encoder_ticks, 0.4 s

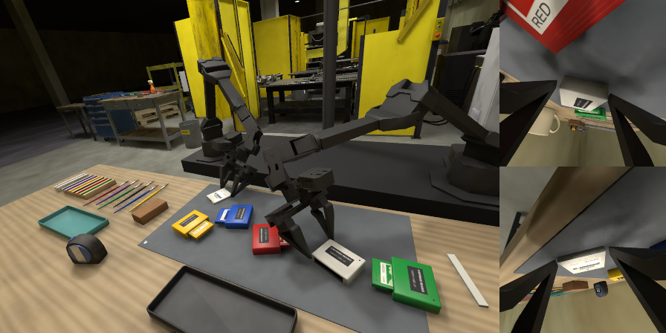R joints 62 22 108 -49 59 117, 364 -175 868, 59 -28 -76, 43 90 0, 66. L joints 49 55 44 -35 99 117, 486 153 879, 25 59 -77, -92 39 0, 66. Camera 830 245 1232, -74 -51 -43, -51 85 -13
2757,2298,3278,1491,2723,3381,66,2609,2673,2552,1645,3174,3375,66

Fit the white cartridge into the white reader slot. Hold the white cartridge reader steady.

2757,2298,3280,1489,2719,3380,46,2609,2674,2552,1644,3176,3372,49
